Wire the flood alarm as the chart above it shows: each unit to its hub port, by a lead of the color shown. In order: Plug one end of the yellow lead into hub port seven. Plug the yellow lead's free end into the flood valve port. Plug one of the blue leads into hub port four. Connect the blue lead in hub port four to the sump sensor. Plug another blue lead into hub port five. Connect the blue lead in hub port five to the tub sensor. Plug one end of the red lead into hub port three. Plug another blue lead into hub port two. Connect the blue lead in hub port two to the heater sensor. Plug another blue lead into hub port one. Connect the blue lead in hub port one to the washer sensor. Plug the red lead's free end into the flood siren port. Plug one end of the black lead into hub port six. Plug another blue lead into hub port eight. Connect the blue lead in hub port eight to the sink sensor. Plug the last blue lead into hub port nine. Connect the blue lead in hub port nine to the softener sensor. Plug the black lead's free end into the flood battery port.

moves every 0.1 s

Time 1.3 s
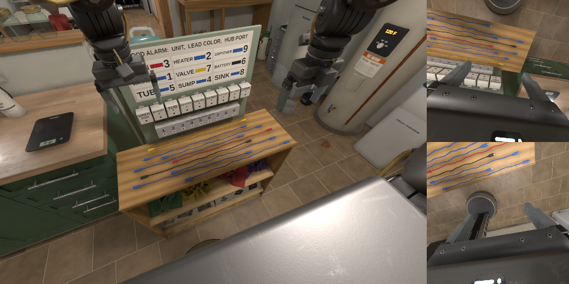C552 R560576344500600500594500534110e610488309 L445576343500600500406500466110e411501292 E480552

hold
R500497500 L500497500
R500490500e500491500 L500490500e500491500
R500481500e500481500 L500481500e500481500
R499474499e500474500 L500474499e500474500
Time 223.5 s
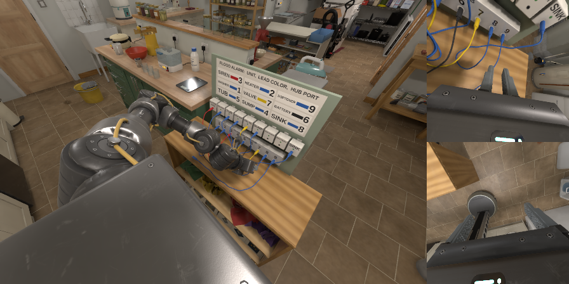C547 R626578216500600500567500425110e612489157 L544647350567569528567462436019e444582371 E548547

Le514479508
Le515479508
Le516479507
Le518478507
L500500500500500501488e518479506
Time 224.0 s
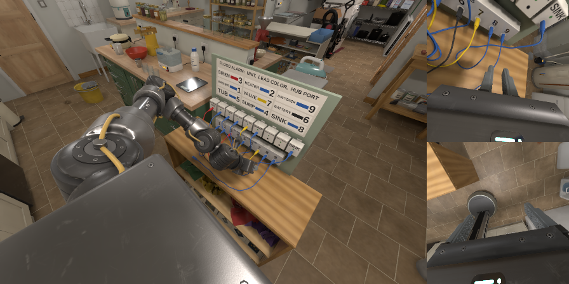C547 R627578216500600500567500425110e612489157 L544647350567569527566461436019e452572375 E548547

L486500500501496503500e509484504
L467500500502490505500e494491502
L456504506503485506500e486500499
L459508514504482504500e483511496
L467511517504483503500e483519494
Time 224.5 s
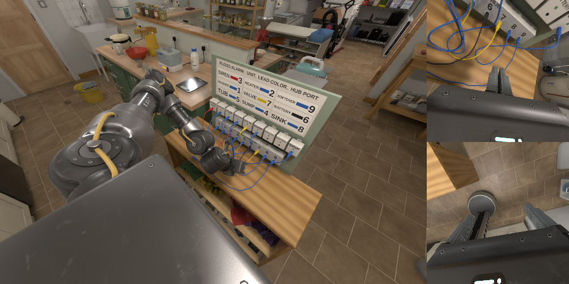C547 R627578216500600500567500425110e612489157 L531648353556572541579468447003e450569375 E548547

L474511515504485503500e483520493
L481508512503488502500e485522492
L485507509502489502500e488525493
L491509500500492501500e516502501
L492507502500494501500e548468513
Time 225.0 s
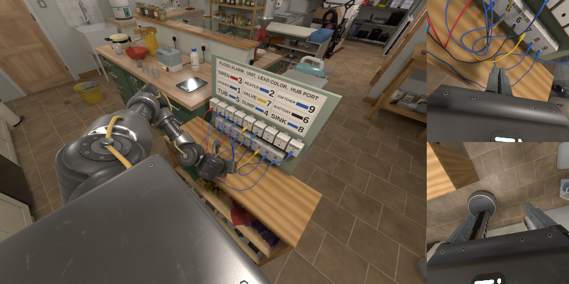C547 R627578216500600500567500425110e612489157 L521653357544573553589473464003e446578372 E548547

L489500512503494501500e551453515
L487499516504494502500e520475506
R501501500 L486502510503494502500e493502499
L485504506501494502500e482515498
L487504505501495501500e484514496
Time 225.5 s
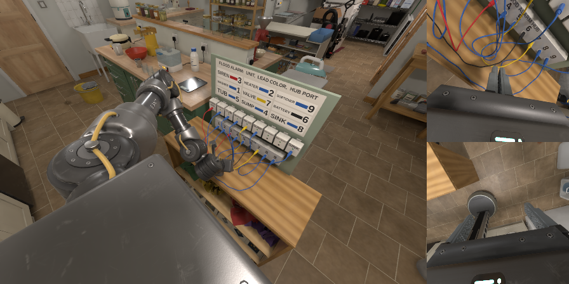C547 R626578216500600500567500425110e612489157 L515654362537571560593476472003e454569375 E548547

L486505508501493501500e481515495
L481508514502488503500e475524492
L471511519503482504500e469529488
L465513521504480505500e473528487
L463513523504480505500e480523488
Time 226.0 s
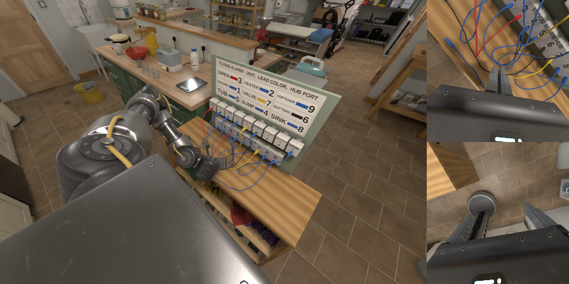C547 R626578216500600500567500425110e612489157 L503659369518570569598482493003e441580371 E548547

L464514522503480505500
L465514522502480505500
L466514521502480505500
L465514521502480506500
L466515521502480506500
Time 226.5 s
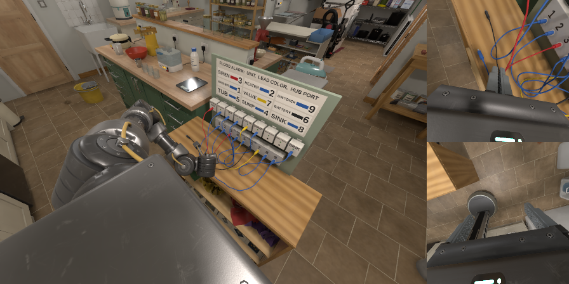C547 R627578216500600500567500425110e612489157 L486665379488568572596490526003e434591365 E548547

L469518522501480506500
L474523522501480506500
R500500500 L481525521501481505500
L487524517500484505500
L492519512500489503521e514524486
